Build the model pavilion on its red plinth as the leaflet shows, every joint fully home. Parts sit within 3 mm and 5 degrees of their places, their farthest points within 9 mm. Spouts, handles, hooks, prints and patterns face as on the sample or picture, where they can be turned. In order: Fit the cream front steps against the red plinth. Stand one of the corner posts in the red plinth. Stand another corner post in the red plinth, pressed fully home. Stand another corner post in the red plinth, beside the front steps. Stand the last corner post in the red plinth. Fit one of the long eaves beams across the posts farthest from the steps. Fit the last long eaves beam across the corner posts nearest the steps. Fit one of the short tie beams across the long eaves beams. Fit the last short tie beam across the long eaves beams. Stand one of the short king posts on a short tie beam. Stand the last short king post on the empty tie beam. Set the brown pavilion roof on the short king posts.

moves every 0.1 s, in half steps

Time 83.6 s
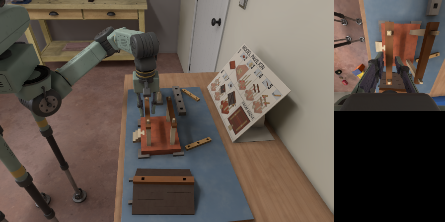C540 R486623401501600500599499510029e440591474

R528456500500518500500
R554446504500532500507
R576458511502546501500e522476464
R589480522502554501500e524484465
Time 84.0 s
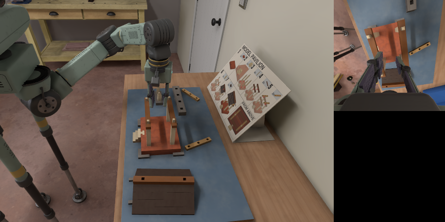C540 R498614402500600500599500484036e444587468

R593494528500558500500
R596506528500560500500e532506467
R596528520501558498500e529502465
R589544506500554497500
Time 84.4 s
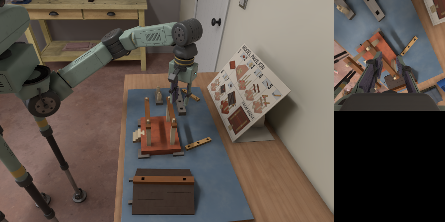C540 R518617407499600500584500445036e451588461

R580560488500550497500
R573570472501548498500
R561574455501546498500
R552574444501544498500
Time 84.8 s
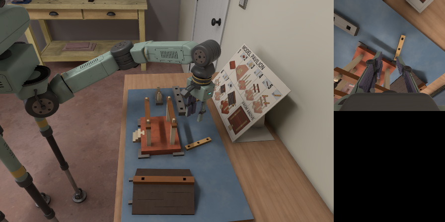C540 R532631400499600500560501420036e461595451

R538576448500538497500
R525578458500530497500
R512562473500518497500
R505536488
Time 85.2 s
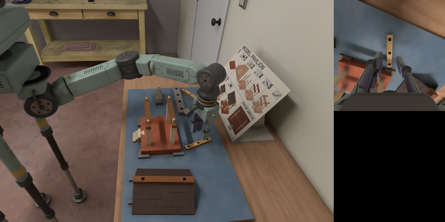C540 R537645392500600500544500410036e466603445

R500518497
R502508501
R502504501
R500504500
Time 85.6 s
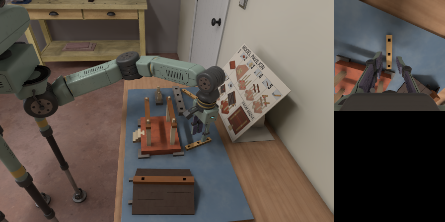C540 R537647392500600500544500410036e466604445

hold
hold
hold
R500518500
R502536501500502503500
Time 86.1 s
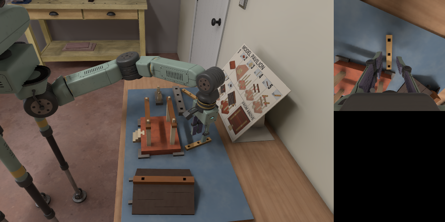C540 R537648392501600500544500410036e466605446

R500546503
R500542500
R500530500
R500520500500500500464
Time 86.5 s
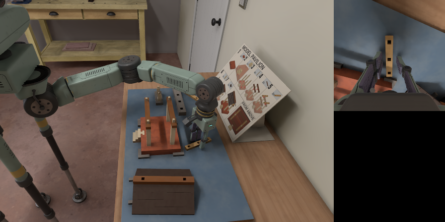C540 R537657393499600500543501410036e466609447

R500510500
R500504500
hold
hold
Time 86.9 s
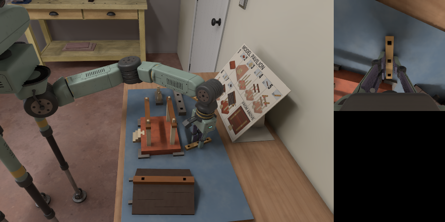C540 R537658393499600500543501410018e466610447

hold
R500488500
R498472499
R492444491500502500500
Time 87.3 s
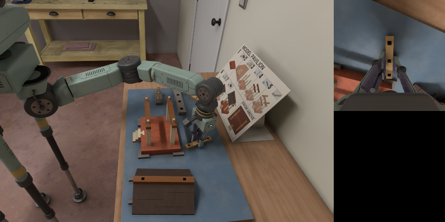C540 R537656393499600500543500410018e466608447

R484422479500504500500
R469416459500510500500
R456422443500514500500
R447424435500516500500
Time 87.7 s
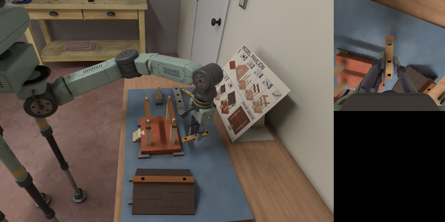C540 R531639385500600500537500407018e466600443

R442426439500516500500
R435428453499516502500
R428428468499516502500
R421430494499516502500
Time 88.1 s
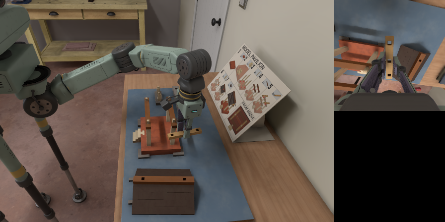C540 R517623374500600500526500403018e464592441

R421440523499516502500
R427460551499518502500
R435480563500518503500e451478571
R458498548500512503500e458480554
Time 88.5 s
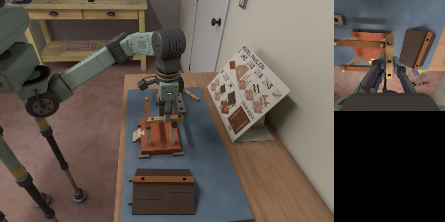C540 R501614383501600499513499401018e456587454

R480506527
R493510512500502503500
R499508504
R502506501
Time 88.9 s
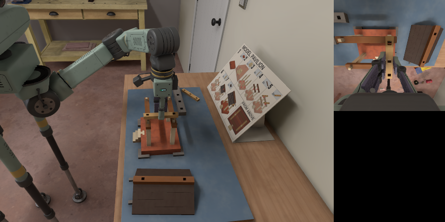C540 R498615386499600500511500401018e453586457

R502506501
hold
R500502500
hold
hold
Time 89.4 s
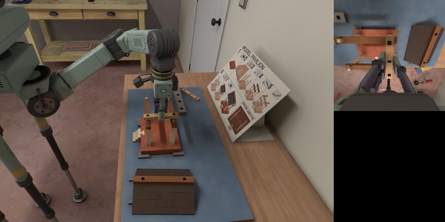C540 R498616386499600500511500401018e453587458

R500506500
R501510498501498498500
R501512498
R498514499
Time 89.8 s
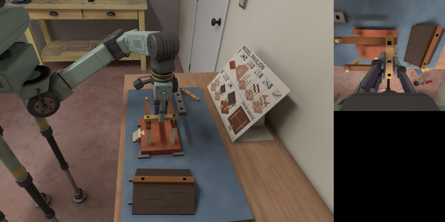C540 R499618386500600500512500401018e453587458

R499522502
R502528501
R502538501
R502544501
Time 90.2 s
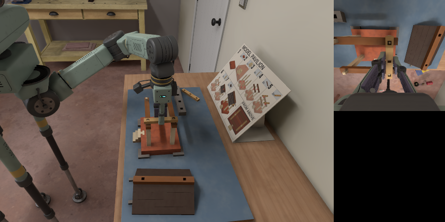C540 R498622386500600500512500401018e453589459

R502538501
R502540501
hold
hold
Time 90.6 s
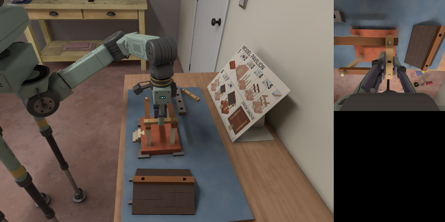C540 R498622386501600499512499401018e453590459

R502520501502500501500
R500504500500500500511
R500500500
hold
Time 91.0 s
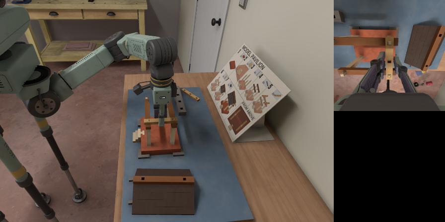C540 R498622386501600499512499401026e453590460

hold
R500498500
hold
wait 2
R503488503500498500500
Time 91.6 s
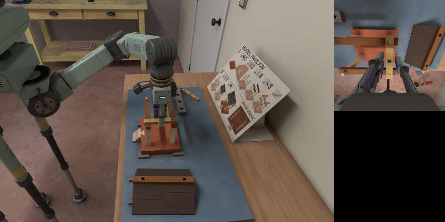C540 R498622386501600499512499401029e453590459

R508474509500492500500
R525466529500476500500
R546466551500458500507
R557480569500446500500
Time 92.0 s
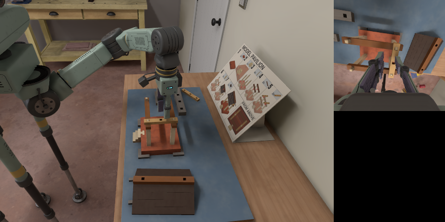C540 R504615392501600500528499404029e451586459

R558494577500442500500
R556500580500440500500
R554502582500438500500
R553506586501438498500
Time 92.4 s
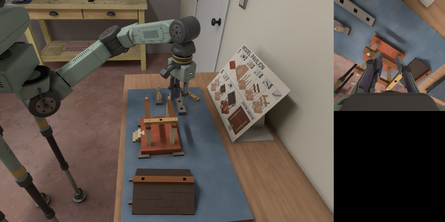C540 R516614409500600499567500426036e449585461

R549514588501438498500
R545528590500438500500
R541540589500440500500
R537548593501440498500
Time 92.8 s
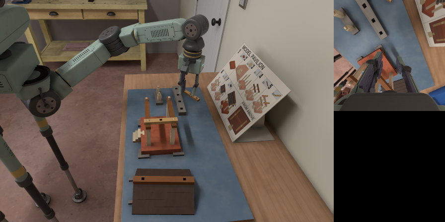C540 R526620428500600499593500463036e448587464

R534550593501440498500
R530550592500440500500
R526550594500440500500
R522552596501440498500
